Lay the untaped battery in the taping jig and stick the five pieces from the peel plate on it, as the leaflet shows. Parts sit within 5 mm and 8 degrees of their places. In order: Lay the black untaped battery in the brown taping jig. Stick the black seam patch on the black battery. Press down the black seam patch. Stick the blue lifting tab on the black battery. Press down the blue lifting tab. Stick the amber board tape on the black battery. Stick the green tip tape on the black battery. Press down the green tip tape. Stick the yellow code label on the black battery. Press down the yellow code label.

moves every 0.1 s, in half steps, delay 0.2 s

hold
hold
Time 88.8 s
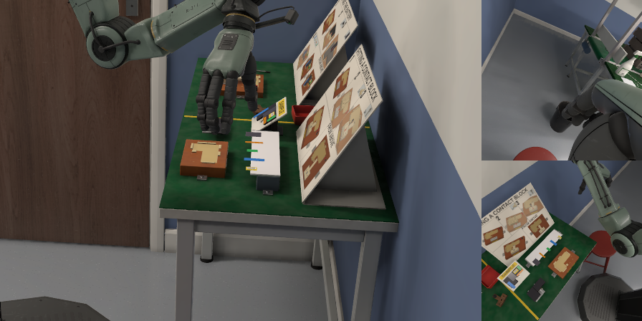C525 R505647616512599494455500411115t519487648i527625649m505626650r484626645e437631675

Ri501500500m501500500r500488501
Ri502500500m502500500r500451492
Ri503500500m502500500r502430465
Rm502500500r503439438
Rr504471444
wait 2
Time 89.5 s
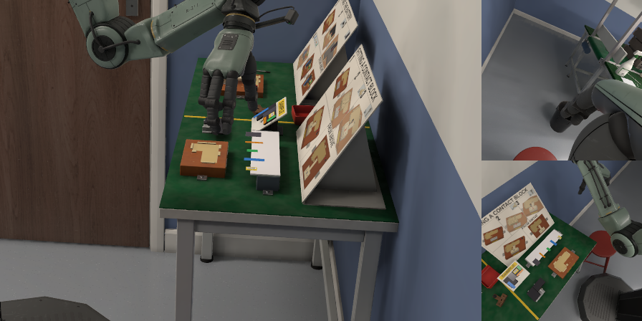C525 R505647616512599494455500411115t519487647i530625649m507626650r485554611e437631675

R501500504500498500500i500499500
R501502523498488499500t500504501i500494501m500496500
R500504548496476499500t500507501i500491501m500493500
R500506573492462498500t500510501i500489500m500490500
R501508592490452497500t500510500i500489500m500489500
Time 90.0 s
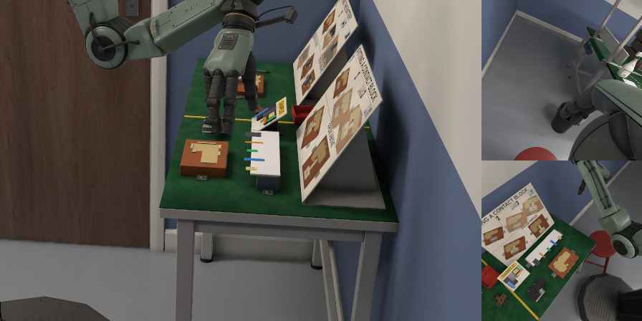C525 R505647618512599494458500409115t519488648i530623650m508625650r487548580e436632677

R501510599492448498500t500510500i500490500m500489500
R501512599493448496500t500510500i500490500m500489500
R501514599493448496500t500511500i500489500m500489500
R502516597493448496500t500512500i500489500m500489500
R502516597493448496500t500511500i500495500m500489500
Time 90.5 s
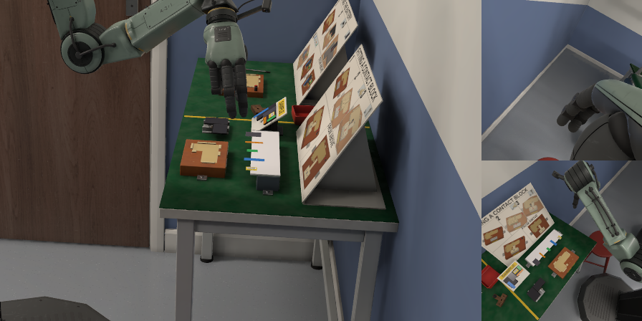C525 R506649642517598492500492400084t520503649i530605650m508608650r487548580e418639688

R501518599493448496500t500503500i500496500m500495500
R502520597493448496500t500503500m500496500
R504522595495446496500t500503500
R502524595495446494500i500498500m500497500r500500499
R501528599495448494500t499500500i500499500m500499500
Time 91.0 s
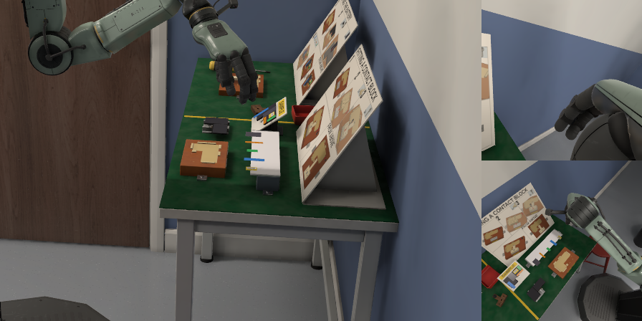C525 R506653669524597494547483413061t520515649i530595650m508596650r487548580e398642691

R499534604495448496500t500501500m500499500
R496538608497448497500m500501500
R493544613499450498500t500501500
R489548616498454499500
R485550617499460502500
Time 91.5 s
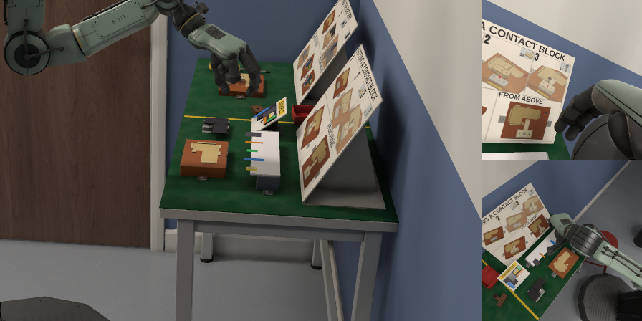C525 R507661697528596500582476447056t519518649i530594650m508593650r487548579e385642689

R483552616501466504500
R482558612500470508500
R482560605499476510500
R484560591498480512500
R487562576497484516500
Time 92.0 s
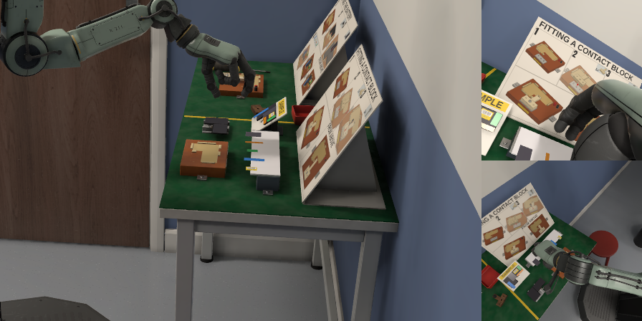C525 R502675729524597506595478480056t519518649i530594650m508594650r487548579e384641686

R493562556494488519500
R496558541494492521500
R499550525494494521500
R500538513493496517500
R501520504497498510500
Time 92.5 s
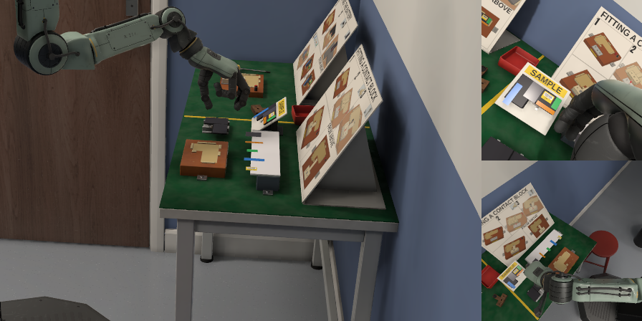C525 R498692747508600503599492494056t519518649i530594650m508594650r487548579e394642692

R502506501499500504500
hold
hold
R497518495
R497534489
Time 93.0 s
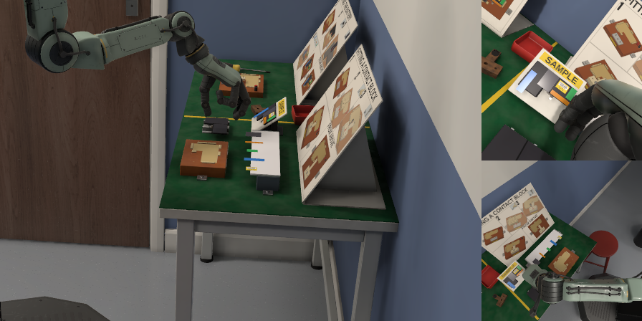C525 R498697749500600500600500496056t519518649i530594650m508594650r487548579e398642695

R497540489
R498538493
R499532498
R500524500
R500512500
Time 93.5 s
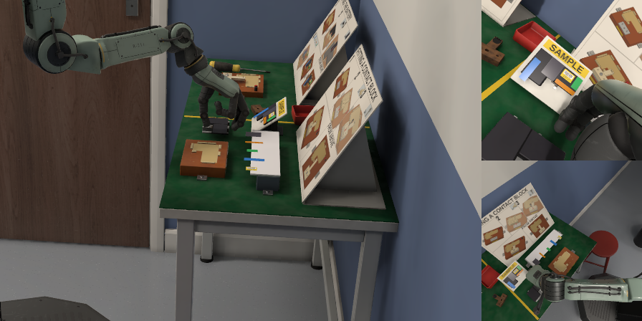C525 R498705747500600500600500496056t519518649i530594650m508594650r487548579e397642694

hold
hold
Rt500503500i500496500m500496500
Rt500505500i500495500m500495500
Rt500505500i500495500m500495500
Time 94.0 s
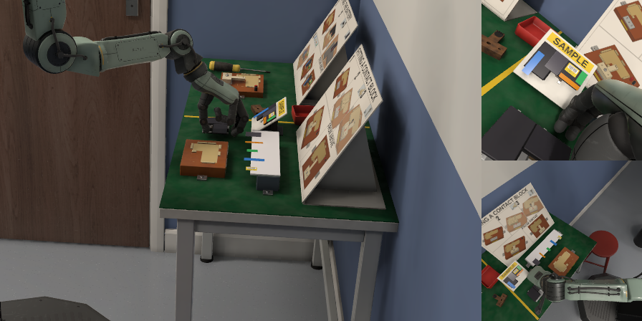C525 R498708747500600500600500496056t519518649i530594650m508594650r487548579e397642694

Rt500504500i500495500m500495500
Rt500504500i501495500m500495500
Rt500504500i501495500m500495500
Rt500504500i500494500m500495500
Rt500505500i500494500m500495500
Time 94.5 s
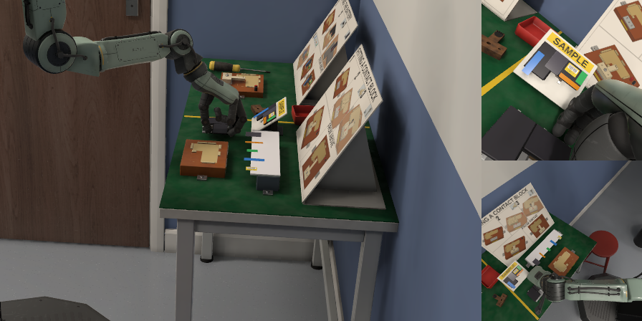C525 R498708747500600500600500496041t520525649i531585650m508586650r487548579e397642694

Rt500502500i500499500m500499500
Rt500506499i500498499m500499499r500501499
Rt501510498i499497499m500497499r500500496
Rt501511497i499495498m500496498
Rt501512498i499493499m500494499r500500496
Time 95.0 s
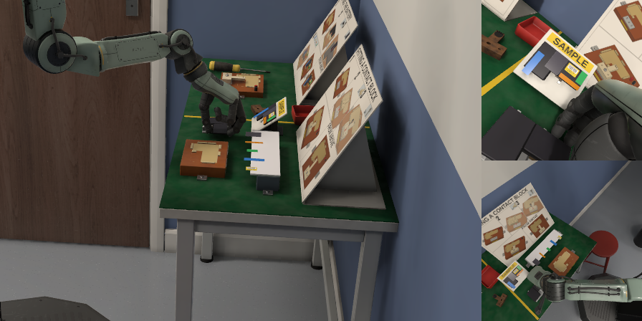C525 R498708747500600500600500496037t519526649i531583650m508584650r487549579e397642694

Rt501511498m500494498r500500497
Rr500500497
Rr500500497
Rr500501497
R501492498
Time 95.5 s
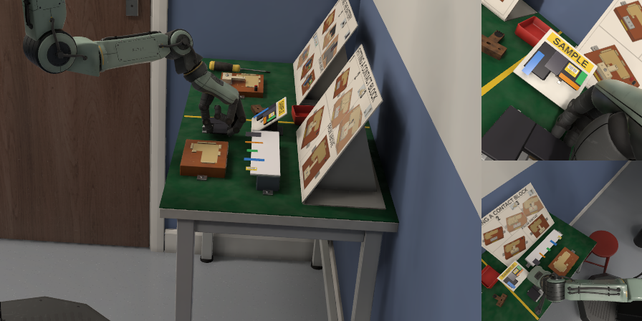C525 R498708747500600500600500496036t520527649i531582650m508583650r487548573e397642694

R500476494r500501497
R497460476
R495452448498500499500
R490458424r499502499
R489472407496502501500
